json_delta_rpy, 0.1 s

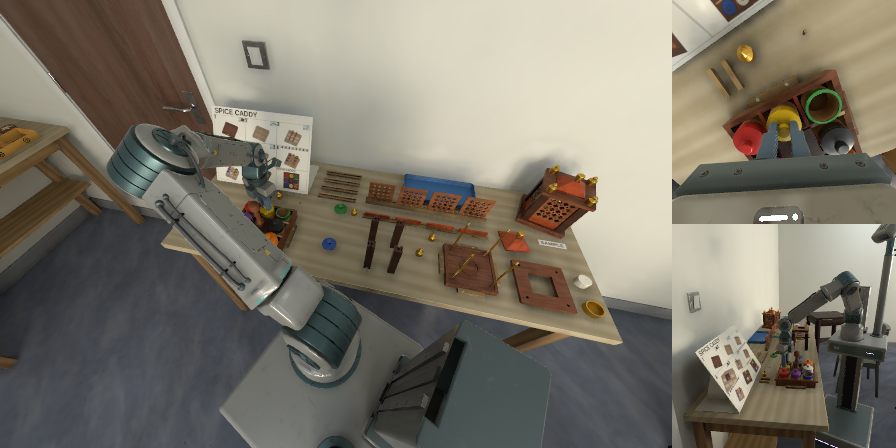R 528 -257 77, 0 1 -100, -100 0 0, 16. Base. Head -55 52. Camera -33 89 743, 36 -50 -79, -82 -58 0

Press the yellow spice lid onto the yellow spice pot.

{"arm": {"position": {"x": 0.5, "y": 0.4, "z": 1.4}, "grip": 0.00}}
